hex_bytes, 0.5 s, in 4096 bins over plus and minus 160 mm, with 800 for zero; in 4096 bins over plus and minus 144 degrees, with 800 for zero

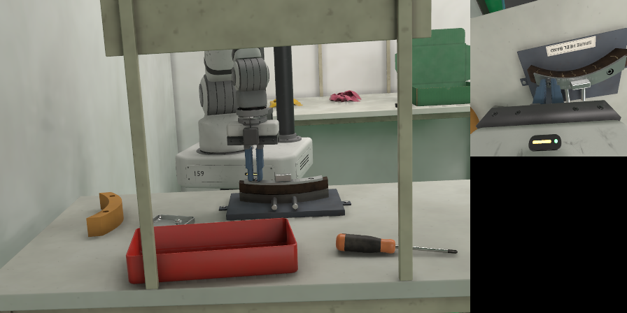R 25 332 1371, 0 100 1, 99 1 -17, 9. Camera 1255, -1 21 98, 100 6 0

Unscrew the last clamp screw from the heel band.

8047FC7FE7FF7FD46CFFF
